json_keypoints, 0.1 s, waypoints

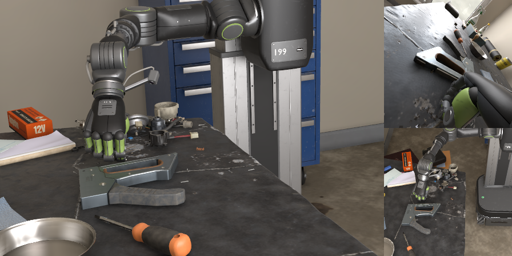R 479 -550 1, -5 2 -100, 94 -33 -5, 0, tips 21 33 99, 23 45 100, 6 50 70, -12 46 63, -26 44 58. Camera 1653 -756 429, -91 28 -30, 31 95 -5
{"arm": {"points": [485.2, -551.9, 121.1, 469.5, -546.7, 1.8, 488.4, -553.2, 0.8], "thumb": [20.9, 33.2, 98.9], "index": [23.0, 45.4, 99.9], "middle": [6.3, 50.0, 70.4], "ring": [-12.1, 46.1, 63.5], "little": [-26.2, 43.8, 58.0]}}

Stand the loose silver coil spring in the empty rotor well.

{"arm": {"points": [484.5, -551.5, 124.2, 469.0, -546.4, 4.8, 489.0, -553.4, 3.8], "thumb": [22.7, 36.2, 97.8], "index": [23.0, 41.4, 96.8], "middle": [6.2, 50.3, 70.7], "ring": [-12.2, 46.1, 62.7], "little": [-26.0, 43.8, 57.7]}}
